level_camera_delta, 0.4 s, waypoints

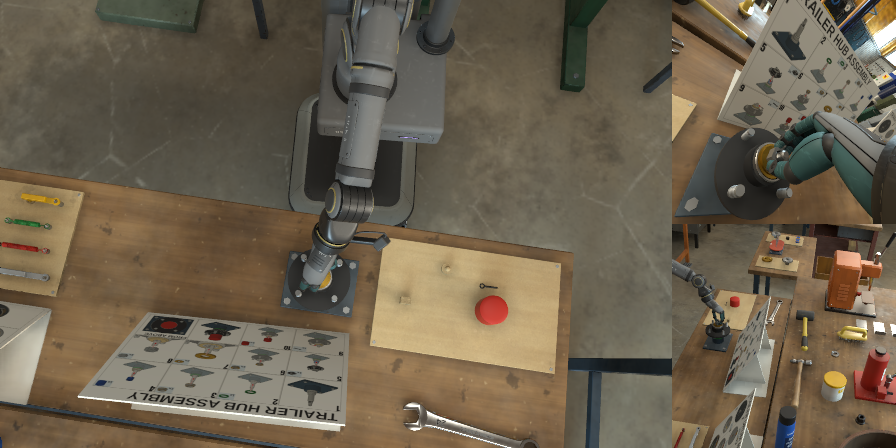R -20 1049 148, 2 100 0, -60 2 -80, 16, tips 13 25 104, 18 53 105, 2 54 105. Base. Camera 1172, 1 97 23, 100 -1 0

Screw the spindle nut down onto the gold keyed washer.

R498500500501623503486t500516495i499487495m501490496 B500500500
